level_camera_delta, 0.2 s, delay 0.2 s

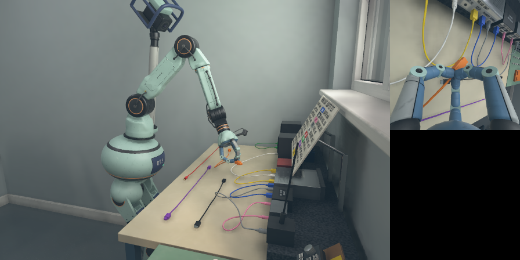R 174 397 1138, 29 79 -55, -62 -28 -73, 1, tips 0 -10 132, 6 3 129, -8 6 132. Base. Camera 487, -1 21 98, 100 3 0

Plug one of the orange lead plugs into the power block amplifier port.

R575506549499448496499t500506496i495497497m508494494
